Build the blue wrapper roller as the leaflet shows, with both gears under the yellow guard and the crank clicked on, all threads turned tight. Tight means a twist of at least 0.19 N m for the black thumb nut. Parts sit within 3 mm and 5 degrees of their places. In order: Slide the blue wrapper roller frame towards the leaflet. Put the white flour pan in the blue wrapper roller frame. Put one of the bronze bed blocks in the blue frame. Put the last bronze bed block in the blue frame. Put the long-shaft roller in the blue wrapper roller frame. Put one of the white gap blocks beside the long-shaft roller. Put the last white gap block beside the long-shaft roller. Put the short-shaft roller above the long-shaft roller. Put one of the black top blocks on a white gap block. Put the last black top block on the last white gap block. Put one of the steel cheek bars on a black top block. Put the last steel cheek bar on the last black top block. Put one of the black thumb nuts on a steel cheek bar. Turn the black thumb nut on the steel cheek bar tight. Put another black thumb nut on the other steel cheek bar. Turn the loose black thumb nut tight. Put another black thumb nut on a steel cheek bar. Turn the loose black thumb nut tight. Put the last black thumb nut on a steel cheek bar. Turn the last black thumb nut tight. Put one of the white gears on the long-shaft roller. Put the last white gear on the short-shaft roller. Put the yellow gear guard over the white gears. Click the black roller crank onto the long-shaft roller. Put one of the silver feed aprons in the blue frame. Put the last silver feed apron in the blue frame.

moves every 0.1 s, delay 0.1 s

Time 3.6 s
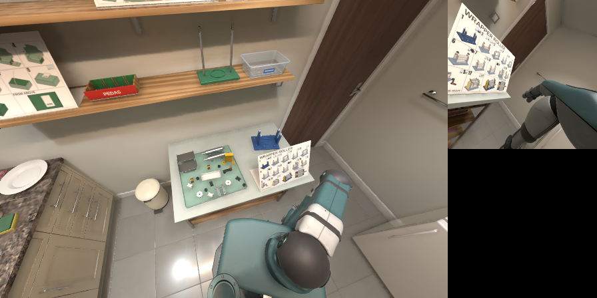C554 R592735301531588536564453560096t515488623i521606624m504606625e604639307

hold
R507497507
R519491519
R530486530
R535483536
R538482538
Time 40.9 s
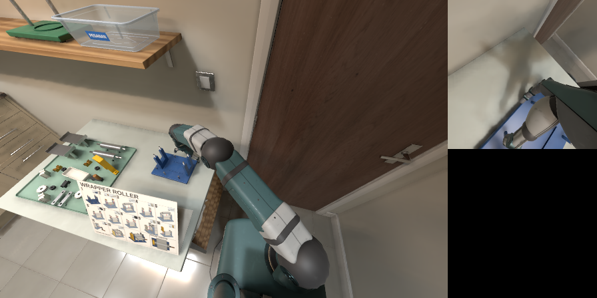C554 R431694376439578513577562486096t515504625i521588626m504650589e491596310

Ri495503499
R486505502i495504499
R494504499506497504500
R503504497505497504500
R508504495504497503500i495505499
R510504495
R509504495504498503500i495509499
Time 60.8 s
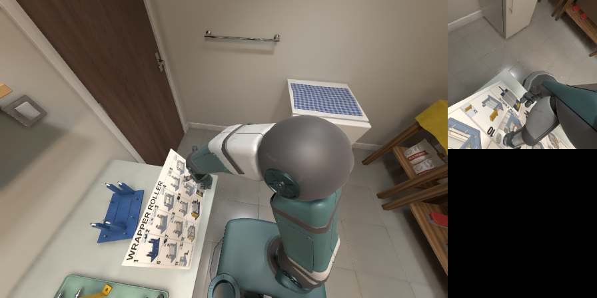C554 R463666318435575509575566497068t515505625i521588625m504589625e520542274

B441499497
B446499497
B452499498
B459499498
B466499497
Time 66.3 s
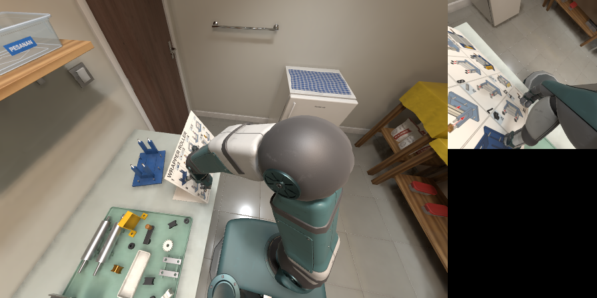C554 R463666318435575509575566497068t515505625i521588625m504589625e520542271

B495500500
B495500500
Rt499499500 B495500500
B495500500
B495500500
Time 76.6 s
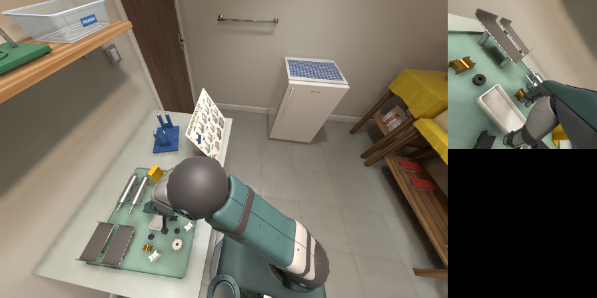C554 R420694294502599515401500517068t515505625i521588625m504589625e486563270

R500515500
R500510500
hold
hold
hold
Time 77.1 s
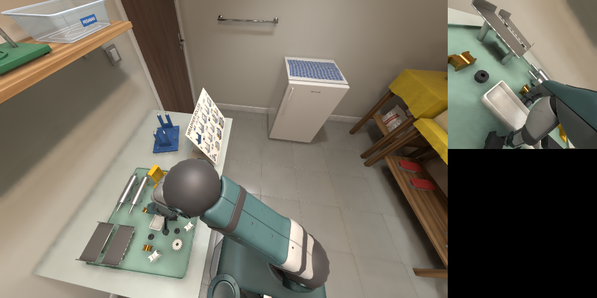C554 R420699294502599512402500520068t515505625i521588625m504589625e483567271

Rt500503500i500495500m500495500
hold
Rt500503500i500495500m500495500
Rt500503500i500495500m500495500
Rt500503500i500495500m500495500
Rt500503500i500495500m500495500
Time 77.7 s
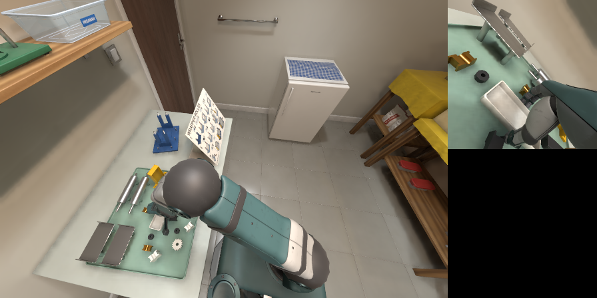C554 R420699294502599512402500520059t515508625i521582625m504583625e483567271

Rt500504500i500495500m500495500
Rt500499500i501500500m500495500
Rt500501500i500499500m500501500
Rt500506500i500497500m500500499
Rt500509499i499495499m500499499
hold
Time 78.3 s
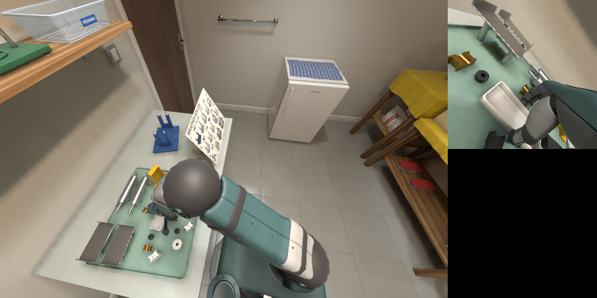C554 R420699294502599512402500520053t515510625i521578625m504579625e483567271

Rt500508499i500494499m500496500
hold
hold
R500483500
R500464500
R501450500
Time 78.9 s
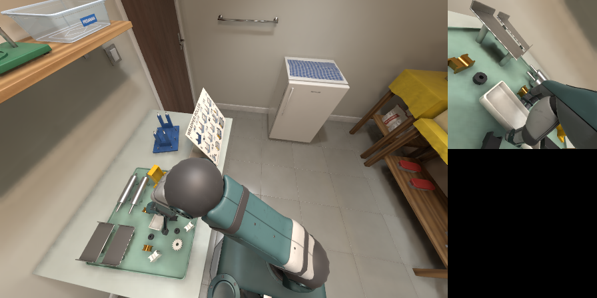C554 R420695294502599512402500520052t515511624i521578625m504578625e485566271

R501444500
R500442501
R500441501
R501442505500501500500
R503445512500503500500
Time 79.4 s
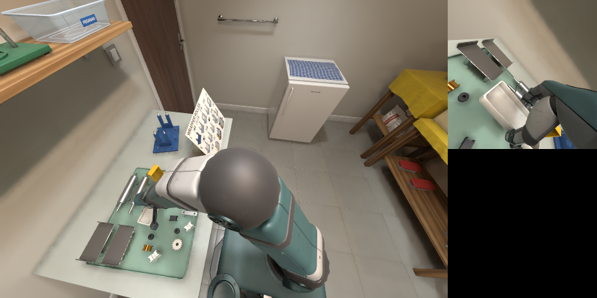C554 R420666294502599513402499520052t515511624i521578625m504578625e502549264

R506454526500506500500
R510463540500508499500
R513473549500510499500
R514479553500511500500
R515481555500511500500
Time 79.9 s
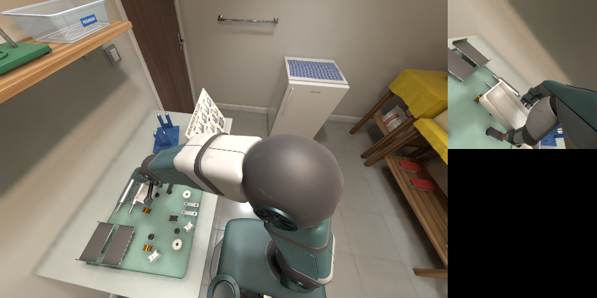C554 R425646311504599512406500533052t515511624i521578625m504578625e514543264

R515481556500511500500
R515482556500511500500
R516482556501510500500
R516482556501510500500
R516481556501510500500
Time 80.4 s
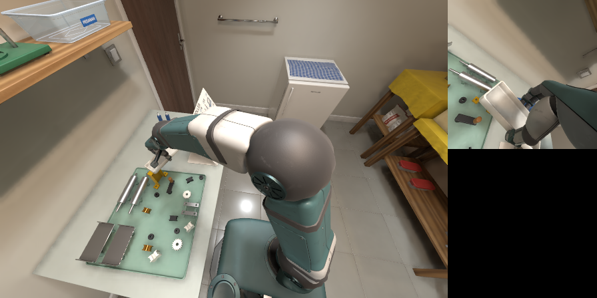C554 R432636339506599511414500550052t515511624i521578625m504578625e516544271

R516482556500509500500
R516482556501509500500
R516482555501508500500
R516483553501508500500
R513493542500506500500
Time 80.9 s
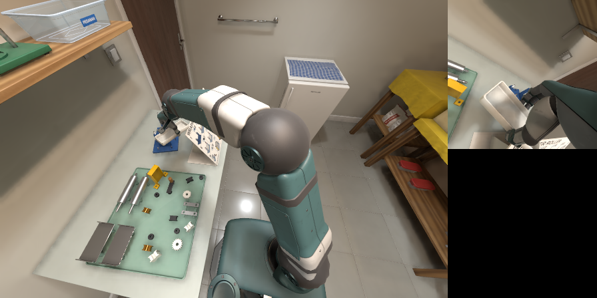C554 R439627367508599510423500564052t515511624i521578625m504578625e515548281

R509503528500504500500
R505505514
R502502505
hold
R501500500501500500500
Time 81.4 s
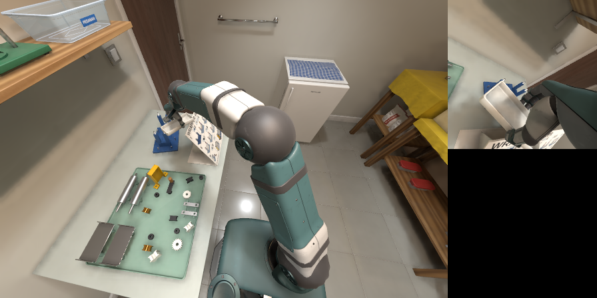C554 R442627377509599509426500568052t515511624i521578625m504578625e514553288

hold
hold
hold
R499499499500500500500 B501500499
B506500499
B512500499
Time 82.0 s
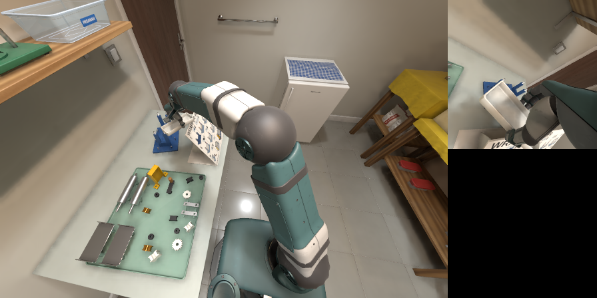C554 R442627377508599510426500567052t515511624i521578625m504578625e514552288

B519500500
B526500499
B533500499
B539500499
B545500499
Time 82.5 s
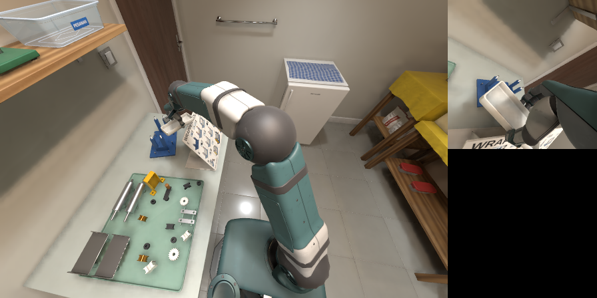C554 R442627377508599510426500567052t515511624i521578625m504578625e514552288

B550500498
Rt501508500 B555500498
B559500498
B564500498
B567500497
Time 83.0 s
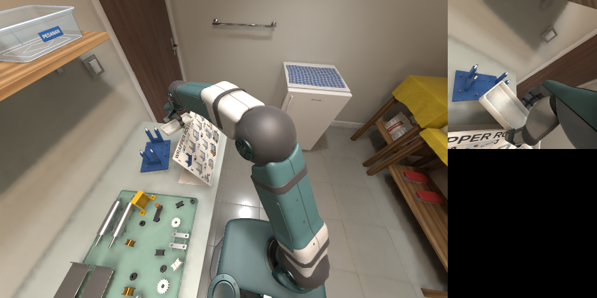C554 R442627377508599510426500567052t516511624i521578625m504578625e514552288

B571500497
B573500497
B575500497
B576500497
B576500497
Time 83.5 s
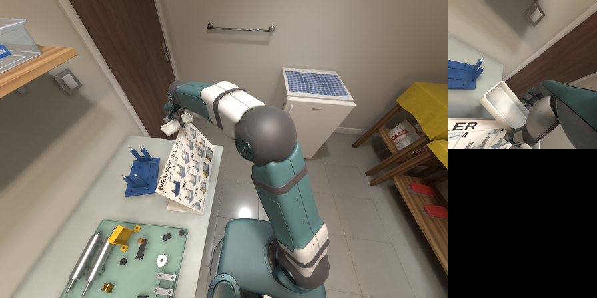C554 R442627377508599510426500567052t516511625i521578625m504578625e514552288

B576500497
B575500497
B575500497
B573499497
B570499497
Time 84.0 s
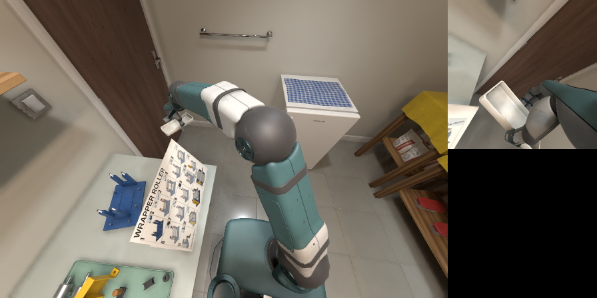C554 R442627377508599510426500567052t516511625i521578625m504578625e514552288

B566500499
B563500500
B559500499
B554500498
B549500498
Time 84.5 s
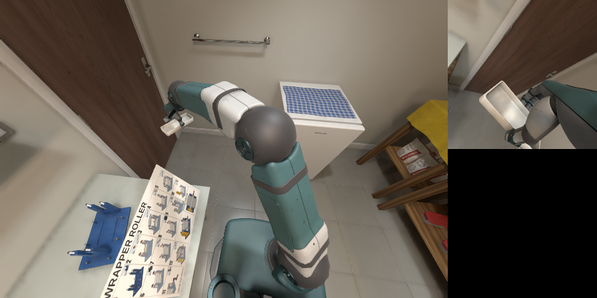C554 R442627377508599510426500567052t516511625i521578625m504578625e514552288

B544500498
B538500498
B531500499
B525500499
B518500500
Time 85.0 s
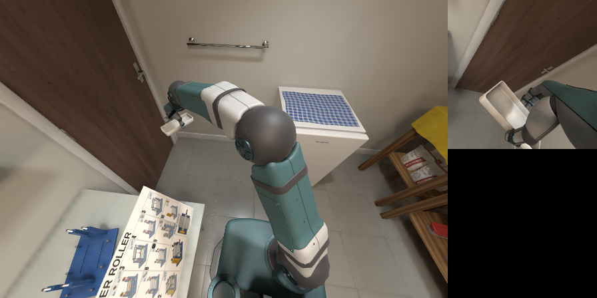C554 R442627377508599510426500567052t516511625i521578625m504578625e514552287

B512500500
hold
R500499499 B501500505
B499500514
B500500526
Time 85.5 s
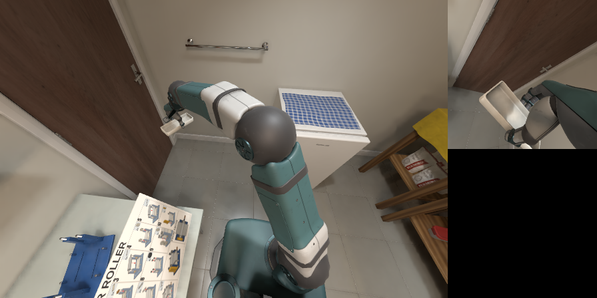C554 R442627377508599510426500567052t516511625i521578625m504578625e514552288

R499500500 B500500537
B500500546
B500500555
R500499499 B500500563
R500500499 B500500570
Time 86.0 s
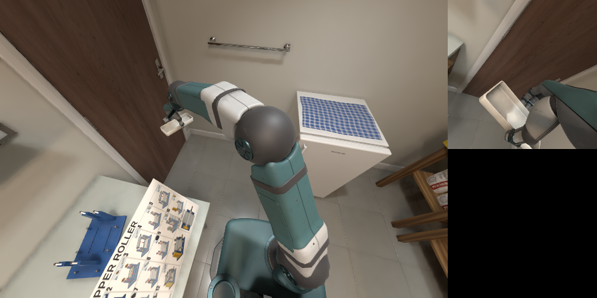C554 R441627377508599510426500567052t516511625i521578625m504578625e514553288

B500500575
B500500579
R500499499 B500500582
B500500584
B500500584
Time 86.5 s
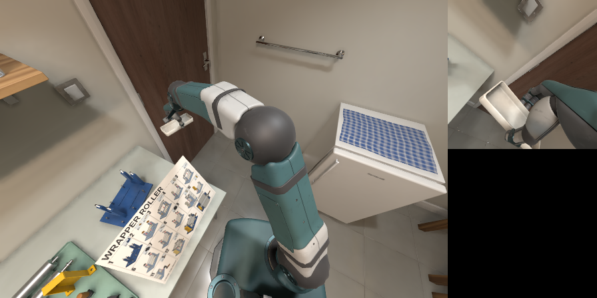C554 R441627377508599510426500567052t516511625i521578625m504578625e514552288

R500499500500500500500 B499500581
Rt499509500i500495500m500496499 B500500578
B500500575
R500500500 B500500569
B500500562
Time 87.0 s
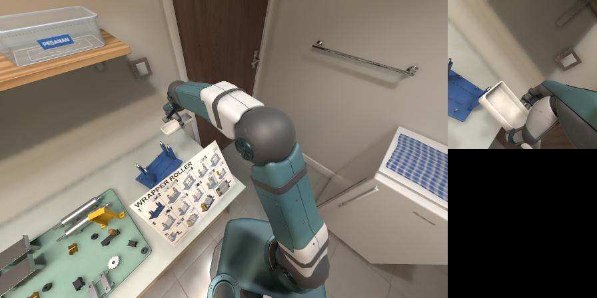C554 R441627377508599510426500567052t515511625i521578625m504578625e514552288

B500500554
R501500500 B500500545
B500500535
R501499500 B500500524
B500500514
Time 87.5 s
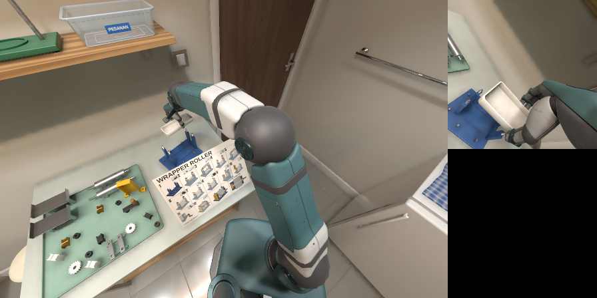C554 R442627377508599510426500567052t515511625i521577625m504577625e514552288

R501499501
R501500501
hold
Rt501509499
hold
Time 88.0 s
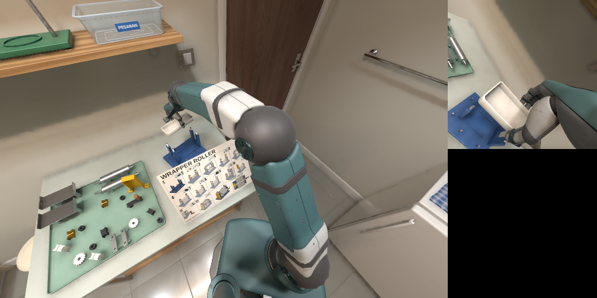C554 R442627377508599510426500567052t515511625i521577625m504577625e514552288

hold
R498513504
R496528509
R493540514501499499500
R492544515
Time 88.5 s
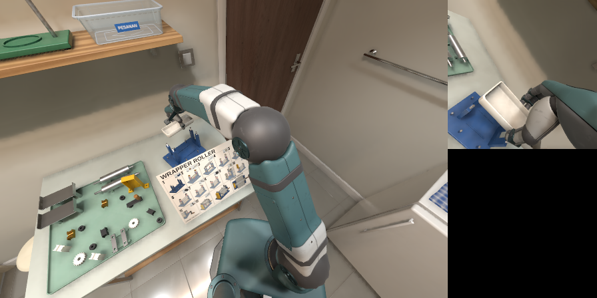C554 R441633379509599510426500568052t515511624i521578626m504577625e512555291

R493546515
R493545515501499500500
R494539512
R496529508
R499515504
